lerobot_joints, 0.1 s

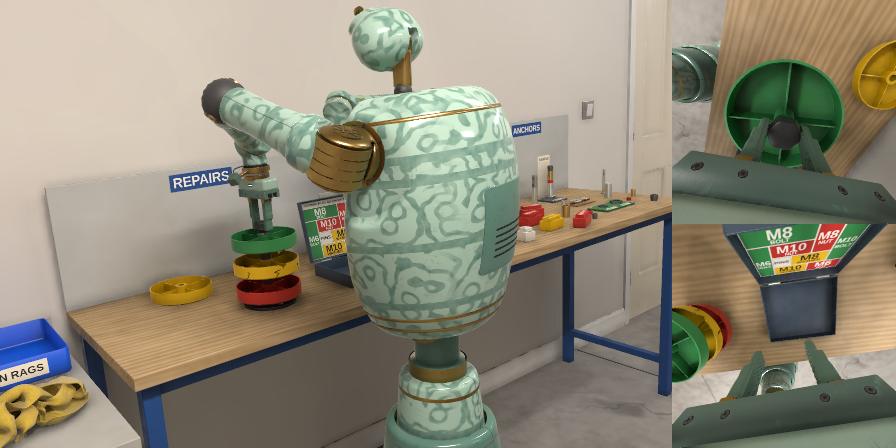R joints 114 59 -98 119 -115 113 -143, 401 -262 274, 0 -1 -100, -25 -97 1, 57. L joints 119 0 -125 78 146 -76 163, 487 -10 207, -1 -1 -100, 98 -19 0, 40. Torso joints 381. Base. Camera -600 1148 532, 58 -79 -21, -81 -58 -8
{"right_j1.pos": 113.6, "right_j2.pos": 58.9, "right_j3.pos": -98.5, "right_j4.pos": 118.7, "right_j5.pos": -115.2, "right_j6.pos": 112.8, "right_j7.pos": -143.1, "right_grip.pos": 52, "left_j1.pos": 119.4, "left_j2.pos": 0.1, "left_j3.pos": -125.1, "left_j4.pos": 78.3, "left_j5.pos": 146.2, "left_j6.pos": -75.6, "left_j7.pos": 162.6, "left_grip.pos": 36, "t1.pos": 380.9, "forward.pos": 0.0, "left.pos": 0.0, "turn_left.pos": 0.0}

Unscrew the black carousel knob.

{"right_j1.pos": 113.6, "right_j2.pos": 58.9, "right_j3.pos": -98.5, "right_j4.pos": 118.7, "right_j5.pos": -115.2, "right_j6.pos": 112.7, "right_j7.pos": -143.0, "right_grip.pos": 52, "left_j1.pos": 119.8, "left_j2.pos": 0.3, "left_j3.pos": -125.0, "left_j4.pos": 79.0, "left_j5.pos": 145.6, "left_j6.pos": -75.1, "left_j7.pos": 162.5, "left_grip.pos": 47, "t1.pos": 381.0, "forward.pos": 0.0, "left.pos": 0.0, "turn_left.pos": 0.0}
